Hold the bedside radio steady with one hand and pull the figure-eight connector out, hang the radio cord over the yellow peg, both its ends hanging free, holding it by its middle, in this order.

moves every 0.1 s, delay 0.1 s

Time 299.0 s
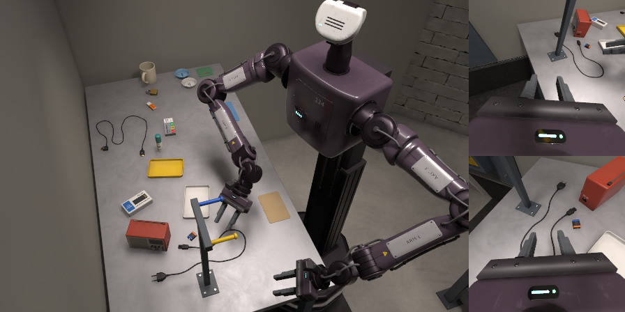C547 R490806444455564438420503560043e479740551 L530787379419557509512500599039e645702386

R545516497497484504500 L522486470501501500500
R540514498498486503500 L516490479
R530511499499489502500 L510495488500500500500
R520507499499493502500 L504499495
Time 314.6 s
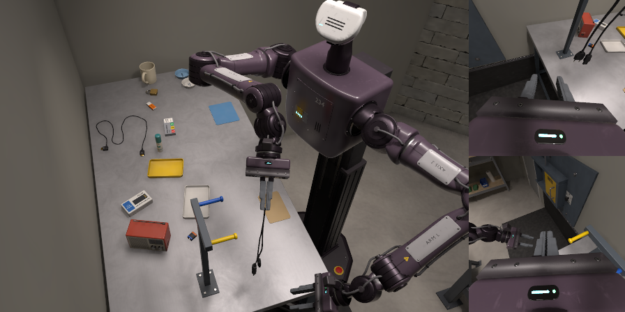C547 R517710395493557418400499508002e477681505 L539781367419557510512500599039e651695389

hold
hold
R498503498
R494506497
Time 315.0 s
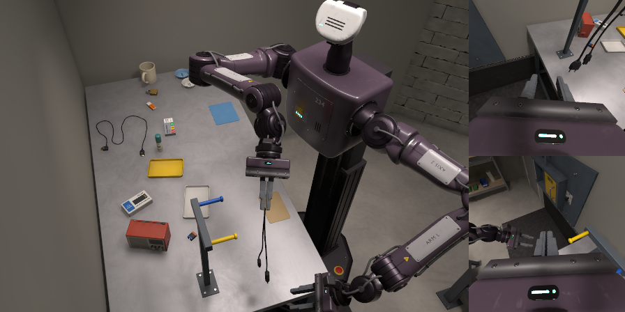C547 R517710395493557418400499508002e477681505 L539781367419557510512500599039e651695389

R488510496500499499500
R483514494
R479516493
R477515492
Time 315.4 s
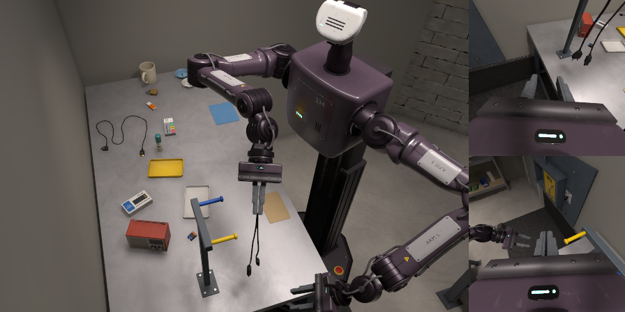C547 R511714394494557418400500507002e475685508 L539781367419557510512500599039e651695389

R478512492
R479510493
R479508493
R481506492500500500500
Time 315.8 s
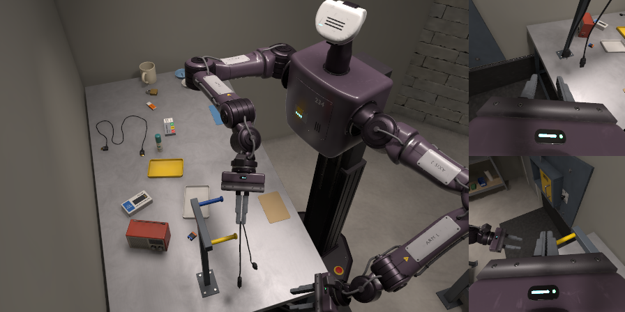C547 R500720390494557418400500507002e473689511 L539781367419557510512500599039e651695389

R484508493
R487510495
R492512497
R497513498
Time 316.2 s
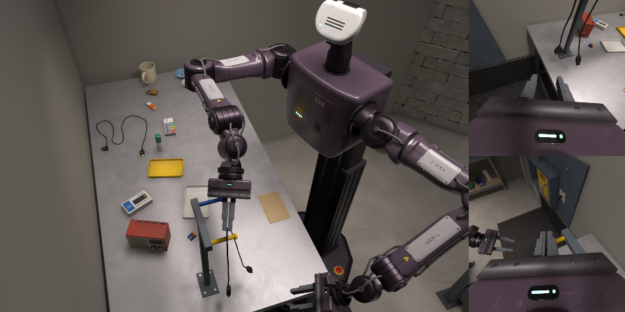C547 R492723388494558418400500507002e472691511 L539781367419557510512500599039e651695389

R499513499
R501512499
R502509499
R502506499
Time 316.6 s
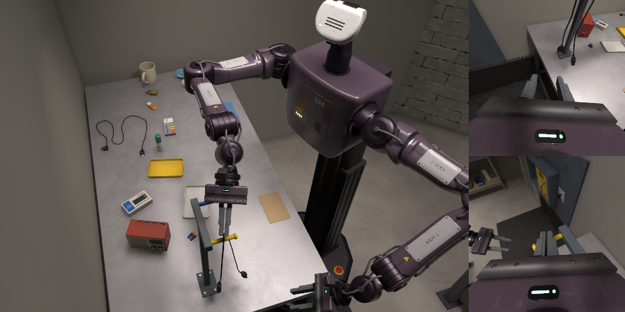C547 R491729387494557418400500507002e472694512 L539781367419557510512500599039e651695389

hold
hold
hold
hold
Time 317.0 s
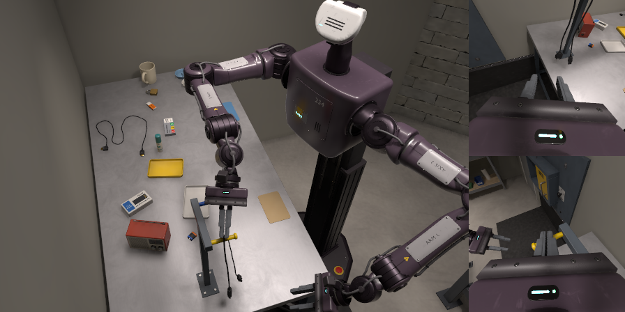C547 R491730387494557418400500507002e472695512 L539781367419557510512500599039e651695389

hold
hold
hold
hold
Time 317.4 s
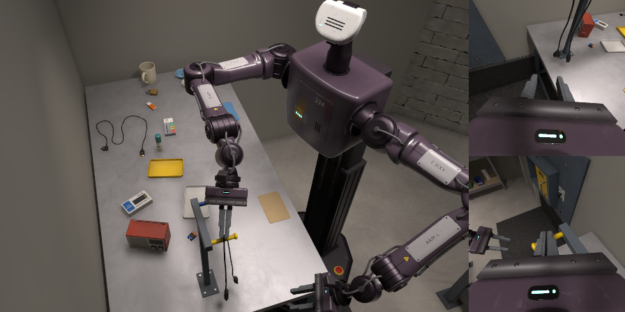C547 R491730387494557418400500507002e472695512 L539781367419557510512500599039e651695389

hold
hold
hold
hold
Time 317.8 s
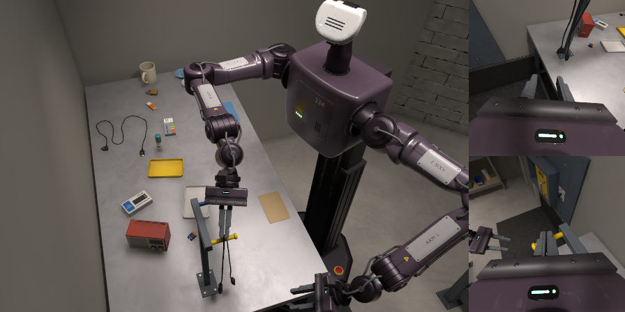C547 R491730387494557418400500507002e472695512 L539781367419557510512500599039e651695389

hold
hold
hold
hold
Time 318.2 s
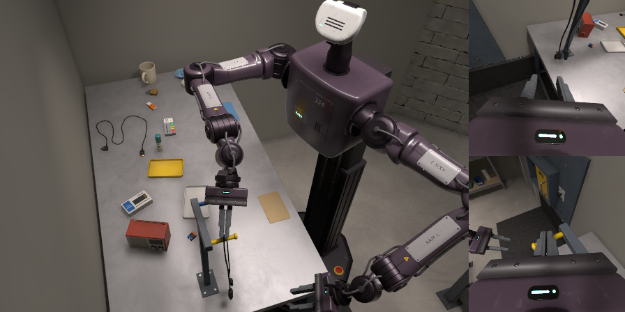C547 R491730387494557418400500507002e472695512 L539781367419557510512500599039e651695389

hold
R501501499500500500518
hold
hold
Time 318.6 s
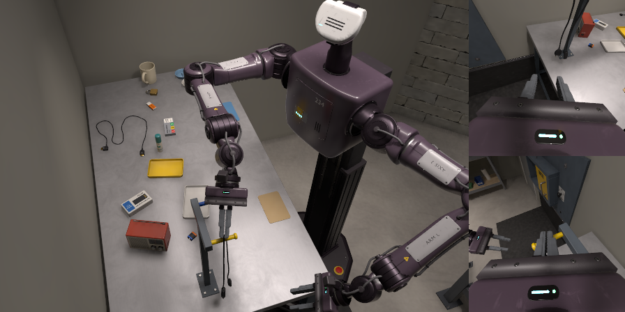C547 R491730387494557418400500507002e472695512 L539781367419557510512500599039e651695389

R502500500
hold
hold
hold
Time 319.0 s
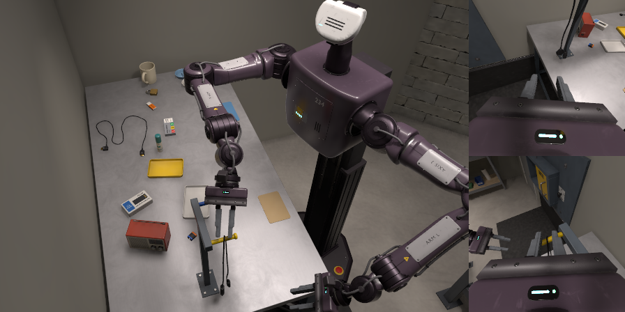C547 R491730387494557418400500507020e472695512 L539781367419557510512500599039e651695389

hold
hold
hold
hold
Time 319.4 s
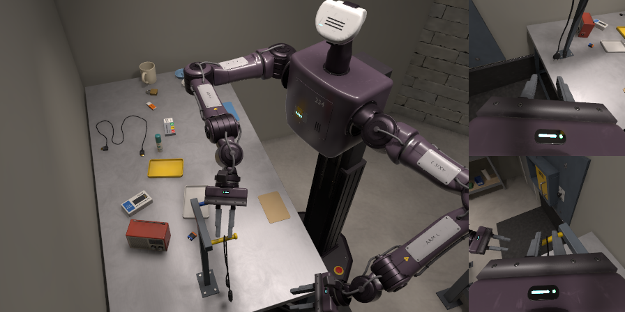C547 R491730387494557418400500507020e472695512 L539781367419557510512500599039e651695389

hold
hold
hold
hold
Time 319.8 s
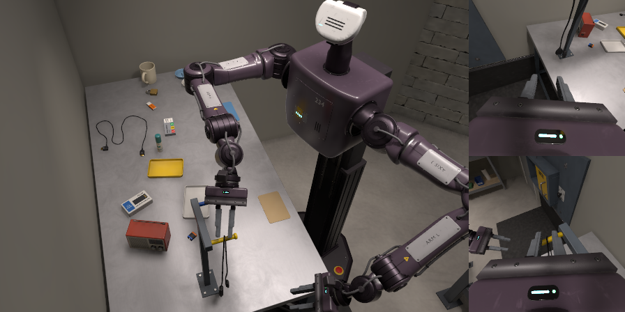C547 R491730387494557418400500507020e472695512 L539781367419557510512500599039e651695389

hold
hold
hold
hold
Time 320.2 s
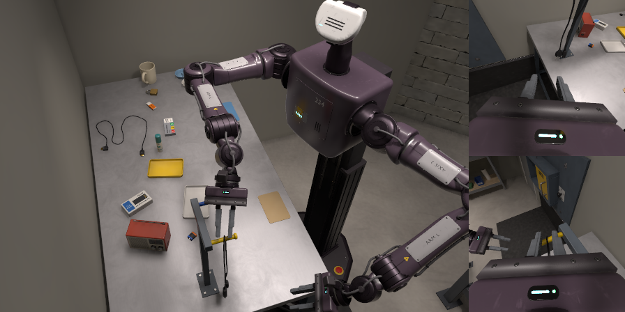C547 R491730387494557418400500507020e472695512 L539781367419557510512500599039e651695389

hold
hold
hold
hold
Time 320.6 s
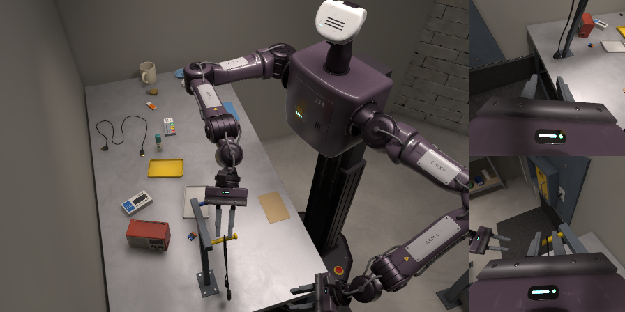C547 R491730387494557418400500507020e472695512 L539781367419557510512500599039e651695389

hold
hold
hold
hold
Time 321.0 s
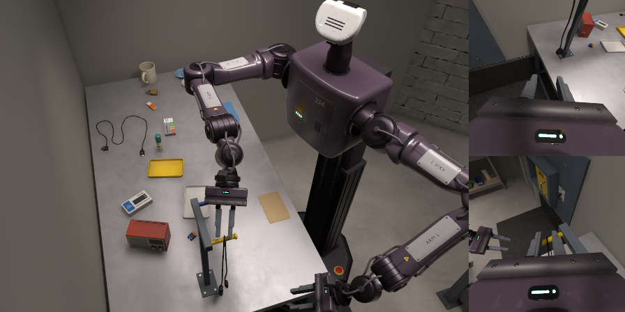C547 R491730387494557418400500507020e472695512 L539781367419557510512500599039e651695389

hold
hold
hold
hold
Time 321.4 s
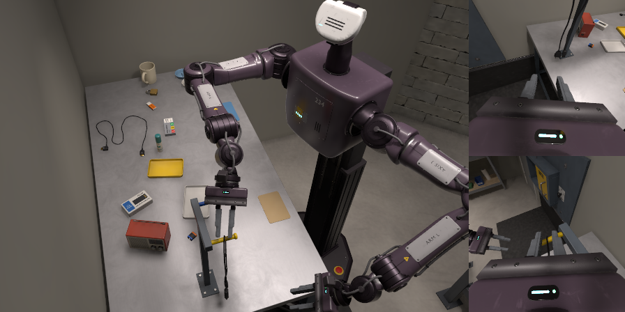C547 R491730387494557418400500507020e472695512 L539781367419557510512500599039e651695389

hold
hold
hold
hold
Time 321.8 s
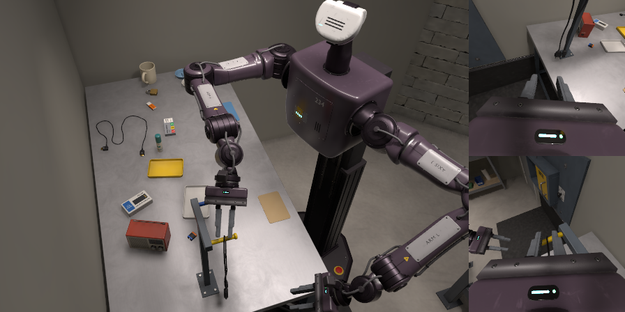C547 R491730387494557418400500507020e472695512 L539781367419557510512500599039e651695389

hold
hold
R502496501
R502491503500500500505
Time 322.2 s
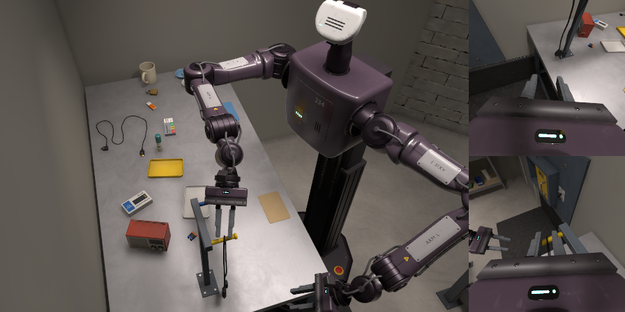C547 R491730387494557418400500507020e472695512 L539781367419557510512500599039e651695389

R504484506
R507480510501500500515
R515481517
R524485524500500500515
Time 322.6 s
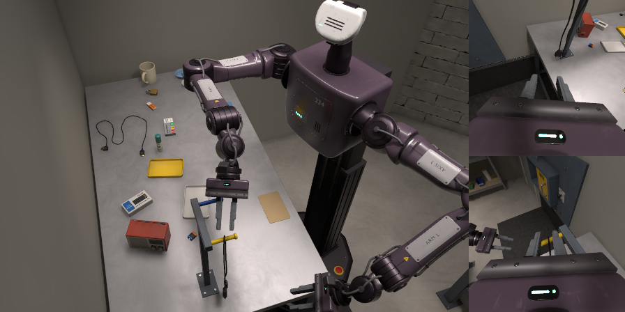C547 R492723390494558418400500507030e471692514 L539781367419557510512500599039e651695389

R531488530
R536491533500500501505e494492523
R537493533e496490519
R535494530
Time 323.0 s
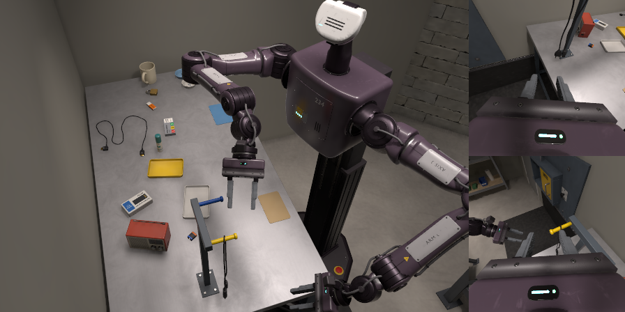C547 R504718404494557418400500507050e470688519 L539781367419557510512500599039e651695389

R527497522
R517499514
R509499506
R504500501
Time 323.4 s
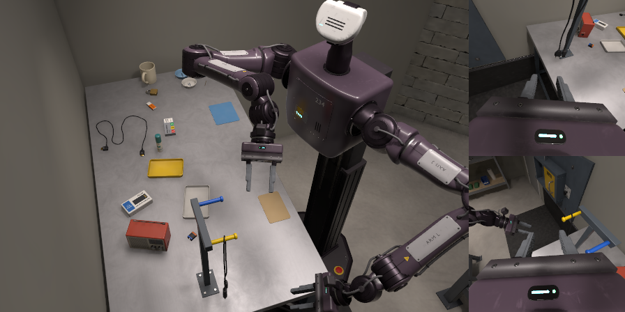C547 R515715414494557418400500507050e470684520 L539781367419557510512500599039e651696389

hold
hold
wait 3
R503501499
hold
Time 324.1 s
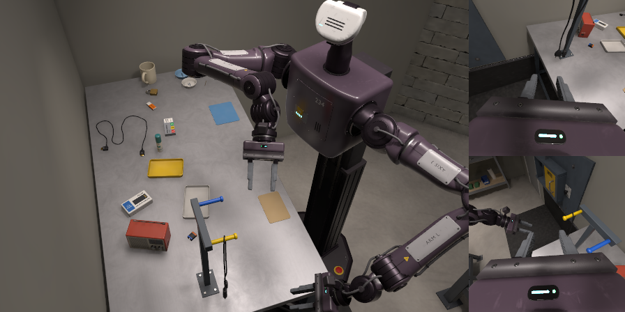C547 R516715415494557418400500507050e470684520 L539781367419557510512500599039e651695389

hold
hold
hold
hold
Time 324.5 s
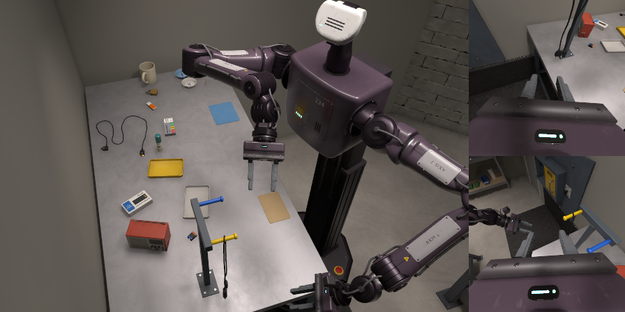C547 R516715415494557418400500507050e470684520 L539781367419557510512500599039e651695389

hold
hold
hold
hold
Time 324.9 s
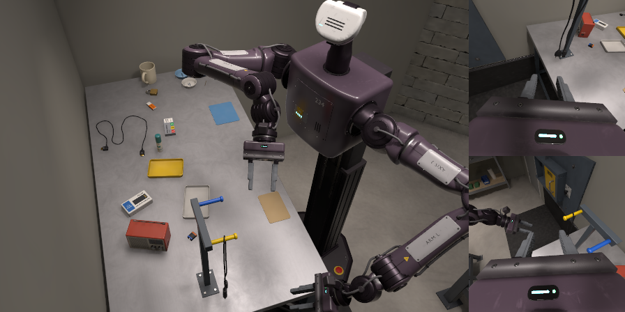C547 R516715415494557418400500507050e470684520 L539781367419557510512500599039e651695389

done
